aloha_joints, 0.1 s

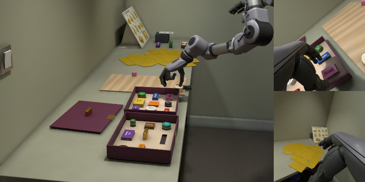R joints -18 10 137 20 -55 21, 431 -227 333, 38 42 -82, 92 -14 36, 96, tips 15 -12 123, 26 105 124, 5 106 125, -16 106 122, -40 102 103. L joints -36 14 107 -26 -51 69, 248 406 91, 0 1 -100, -69 -73 -1, 57, tips 15 -11 124, 24 -83 126, 5 -83 125, -11 -40 66, -27 -37 59. Torso joints 648. Base. Camera -1093 1560 676, 77 -54 -33, -58 -82 0
[-0.625, 0.237, 1.859, -0.446, -0.893, 1.213, 0.59, 0.015, -0.011, 0.124, 0.024, -0.083, 0.126, 0.005, -0.083, 0.125, -0.011, -0.040, 0.066, -0.027, -0.037, 0.059, -0.315, 0.179, 2.390, 0.346, -0.960, 0.363, 1.00, 0.015, -0.012, 0.123, 0.026, 0.105, 0.124, 0.005, 0.106, 0.125, -0.016, 0.106, 0.122, -0.040, 0.102, 0.103, 0.648, 0.000, 0.000, 0.000]

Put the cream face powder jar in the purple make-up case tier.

[-0.580, 0.166, 1.869, -0.406, -0.843, 0.976, 0.60, 0.015, -0.011, 0.124, 0.023, -0.083, 0.126, 0.005, -0.083, 0.126, -0.011, -0.040, 0.066, -0.027, -0.037, 0.059, -0.315, 0.181, 2.390, 0.348, -0.960, 0.364, 1.00, 0.015, -0.012, 0.123, 0.026, 0.105, 0.124, 0.005, 0.106, 0.125, -0.016, 0.106, 0.122, -0.040, 0.102, 0.103, 0.648, 0.000, 0.000, 0.000]
